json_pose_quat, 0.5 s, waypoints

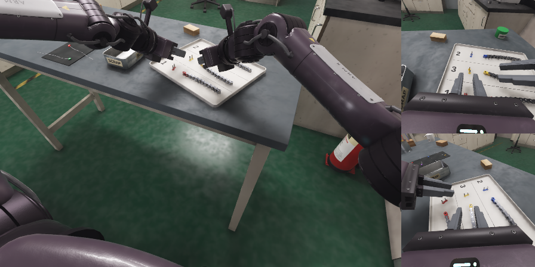R 670 262 870, 46 68 -57, 82 -57 -1, 29. L 670 358 870, 79 -25 -57, -29 -96 2, 22. Camera 127 36 1209, 59 27 -76, 41 -91 0
{"right": {"position": [0.670, 0.262, 0.870], "rotation": [0.219, -0.786, -0.410, -0.409], "gripper": 0.029}, "left": {"position": [0.670, 0.358, 0.870], "rotation": [0.077, 0.876, -0.125, 0.460], "gripper": 0.022}}

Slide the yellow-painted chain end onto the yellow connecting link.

{"right": {"position": [0.672, 0.263, 0.867], "rotation": [0.207, -0.793, -0.405, -0.406]}, "left": {"position": [0.672, 0.357, 0.867], "rotation": [0.070, 0.873, -0.132, 0.464]}}
